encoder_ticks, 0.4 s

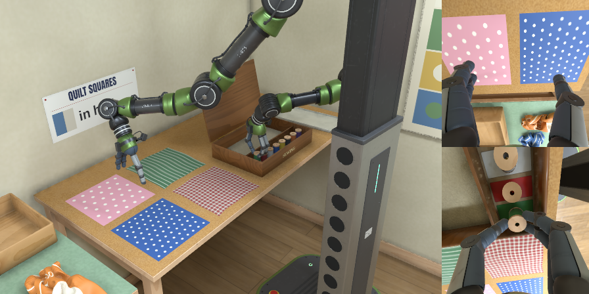R joints -57 -6 90 -33 -64 -116, 326 68 86, -4 0 -100, -100 -5 4, 22, tips 0 -19 145, 12 20 147, -12 21 147. L joints 41 32 52 -27 -114 -45, 442 594 167, 0 0 -100, -100 0 0, 126, tips 0 75 145, 12 -74 147, -12 -74 147. Torso joints 839. Base. Camera -760 1213 965, 66 -58 -48, -67 -74 -4
1397,1983,3073,1669,1320,724,22,0,-19,145,12,20,147,-12,21,147,2512,2417,2637,1737,751,1533,126,0,75,145,12,-74,147,-12,-74,147,839,0,0,2048

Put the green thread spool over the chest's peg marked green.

1398,1985,3063,1667,1326,728,7,0,-10,142,12,10,143,-12,12,144,2512,2417,2636,1737,751,1533,126,0,75,145,12,-74,147,-12,-74,147,839,0,0,2048
